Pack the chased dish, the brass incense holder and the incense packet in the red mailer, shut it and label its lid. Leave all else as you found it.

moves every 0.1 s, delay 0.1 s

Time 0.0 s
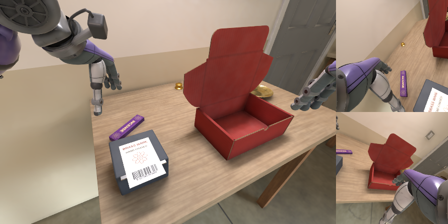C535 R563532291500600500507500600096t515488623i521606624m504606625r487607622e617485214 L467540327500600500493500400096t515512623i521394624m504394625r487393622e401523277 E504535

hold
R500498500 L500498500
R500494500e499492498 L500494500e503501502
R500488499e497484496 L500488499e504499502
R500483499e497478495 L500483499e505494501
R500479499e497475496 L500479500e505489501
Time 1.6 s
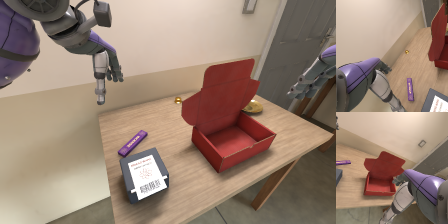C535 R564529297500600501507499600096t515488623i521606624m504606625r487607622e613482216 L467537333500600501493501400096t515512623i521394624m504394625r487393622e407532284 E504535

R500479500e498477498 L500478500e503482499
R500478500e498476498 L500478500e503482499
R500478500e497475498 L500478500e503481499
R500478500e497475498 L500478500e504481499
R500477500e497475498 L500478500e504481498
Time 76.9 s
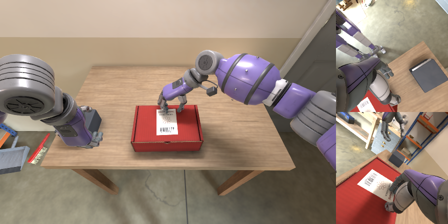C552 R508607340499600500400499499033t515523624i521571625m504570625r488572621e581554290 L447584310499567575499425567057t515489624i521418625m504417625r487417622e385531261 E500552

R502503502m499504502
R504494501t500499500
R509484500500502499500t502498500i500503500m499506501r500503500
R522478496500506500500m500503500
R536480492500509500500t502499500m501500499
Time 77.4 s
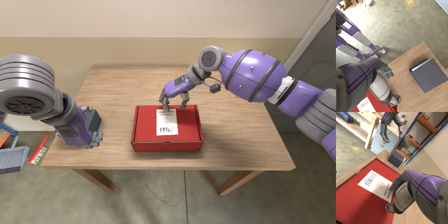C552 R510604340500600500400500500037t513521624i521572626m503574627r488572621e584553289 L447585310499567574499426567057t515489624i521418625m504417625r487417622e385531260 E500552

R545482490500511500500t501498500i500503499m501501499r500503500
R547483490500511500500m501500499r500502500e541487475
R547483490499511500500t500496500i500504500m500503500r500504500e538485473
R546483490499511500500t500497500i500502500m500502500r500502500e534485472
R547483490499512500500t500495500i500504500m500505500r500504500
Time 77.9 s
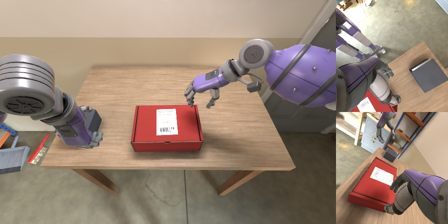C552 R534593335500600500402500521045t515517624i521577625m504577625r488577622e604547278 L447584310499567575499425567057t515489624i521418625m504417625r487417622e385531260 E500552

R548484490499512500500t500498500i500502500m500502500r500502500
R546483491500511500500t500495500i500505500m500505500r500505500
R542484491500510500500
R528490494500507500500
R510497498
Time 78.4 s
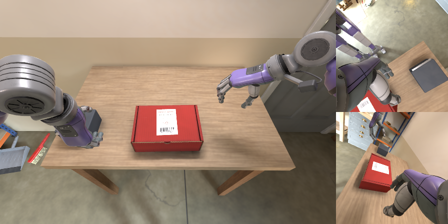C552 R558585330500600501408499540056t515512624i521582625m504582625r487583622e619539261 L447585310499567574499425567057t515489624i521418625m504417625r487417622e385531260 E500552

hold
hold
hold
hold
hold
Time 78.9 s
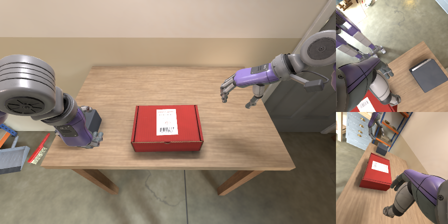C552 R559585330500600500409499541057t515511624i521583625m504583625r487583621e620538259 L447585310499567574499426567057t515489624i521418625m504417625r487417622e385531260 E500552

hold
hold
hold
hold
hold
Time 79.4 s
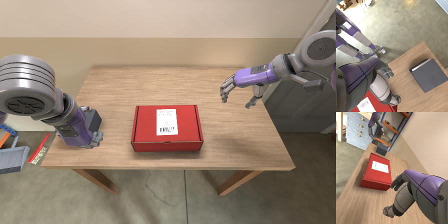C552 R559585330500600500409499541057t515511624i521583625m504583625r487583621e620538259 L447585310499567574499426567057t515489624i521418625m504417625r487417622e385531260 E500552

done
